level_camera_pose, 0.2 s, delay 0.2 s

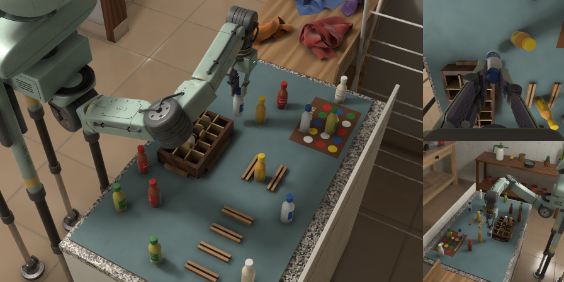R 77 1119 1216, 0 100 1, 87 0 -49, 18. Base. Camera 1273, 0 74 67, 100 0 0
R519780554500600501587500451018 B500500500

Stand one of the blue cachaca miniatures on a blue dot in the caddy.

R509763551500600500587500451000
